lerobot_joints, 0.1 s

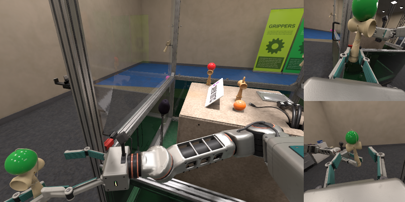R joints 81 42 -90 124 -28 -14 -74, 526 67 985, 34 94 0, 94 -34 0, 100. L joints 40 63 -51 115 -24 27 -111, 551 142 903, 38 -93 0, -93 -38 0, 30. Torso joints 198. Camera 185 -39 1314, 82 -38 -43, -42 -91 0
{"right_j1.pos": 80.9, "right_j2.pos": 41.7, "right_j3.pos": -89.9, "right_j4.pos": 123.6, "right_j5.pos": -28.0, "right_j6.pos": -14.3, "right_j7.pos": -74.0, "right_grip.pos": 70, "left_j1.pos": 39.7, "left_j2.pos": 62.6, "left_j3.pos": -51.3, "left_j4.pos": 115.2, "left_j5.pos": -23.6, "left_j6.pos": 27.1, "left_j7.pos": -111.4, "left_grip.pos": 21, "t1.pos": 198.5}

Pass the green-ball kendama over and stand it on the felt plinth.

{"right_j1.pos": 81.4, "right_j2.pos": 40.2, "right_j3.pos": -90.3, "right_j4.pos": 122.5, "right_j5.pos": -27.5, "right_j6.pos": -14.8, "right_j7.pos": -73.9, "right_grip.pos": 67, "left_j1.pos": 39.7, "left_j2.pos": 62.5, "left_j3.pos": -51.2, "left_j4.pos": 115.2, "left_j5.pos": -23.5, "left_j6.pos": 27.2, "left_j7.pos": -111.5, "left_grip.pos": 14, "t1.pos": 198.5}
